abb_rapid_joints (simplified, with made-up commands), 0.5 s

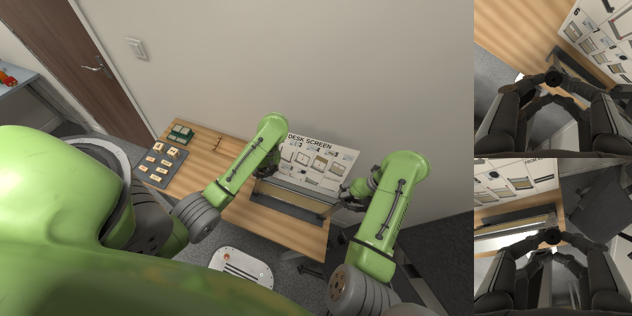R joints 9 -36 96 49 54 -140 143, 443 -253 1036, 0 0 -100, -14 -99 0, 21, tips 18 -18 147, 18 19 147, -18 7 143, -18 -7 143. L joints -20 -25 80 61 65 -154 -147, 436 67 1037, 0 0 -100, 61 -79 0, 21, tips 18 19 147, 18 -18 147, -18 -6 143, -18 7 143. Torso joints 826. Base. Camera 96 27 1658, 49 21 -85, 40 -92 0
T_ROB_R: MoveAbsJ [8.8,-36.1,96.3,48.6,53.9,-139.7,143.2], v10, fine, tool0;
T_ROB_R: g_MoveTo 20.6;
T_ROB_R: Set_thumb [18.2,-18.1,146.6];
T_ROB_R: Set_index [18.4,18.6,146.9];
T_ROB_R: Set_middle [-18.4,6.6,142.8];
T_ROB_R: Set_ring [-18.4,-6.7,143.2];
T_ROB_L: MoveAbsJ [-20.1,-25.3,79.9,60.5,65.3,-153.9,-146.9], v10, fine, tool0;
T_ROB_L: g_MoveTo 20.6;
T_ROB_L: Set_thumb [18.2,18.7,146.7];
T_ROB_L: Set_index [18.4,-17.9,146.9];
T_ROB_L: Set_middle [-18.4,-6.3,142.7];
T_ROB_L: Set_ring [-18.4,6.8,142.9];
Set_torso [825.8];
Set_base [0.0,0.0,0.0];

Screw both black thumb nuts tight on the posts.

T_ROB_R: MoveAbsJ [9.8,-34.2,92.7,52.0,56.0,-142.4,123.8], v30, fine, tool0;
T_ROB_R: g_MoveTo 28.6;
T_ROB_R: Set_thumb [18.2,-23.1,146.8];
T_ROB_R: Set_index [18.4,24.0,147.3];
T_ROB_R: Set_middle [-18.4,13.4,143.5];
T_ROB_R: Set_ring [-18.4,-13.2,143.9];
T_ROB_L: MoveAbsJ [-20.4,-25.2,83.3,55.1,61.2,-149.1,-130.1], v50, fine, tool0;
T_ROB_L: g_MoveTo 28.7;
T_ROB_L: Set_thumb [18.2,23.9,146.9];
T_ROB_L: Set_index [18.4,-23.3,147.3];
T_ROB_L: Set_middle [-18.4,-12.9,143.4];
T_ROB_L: Set_ring [-18.4,13.4,143.7];
Set_base [0.0,-0.1,0.0];
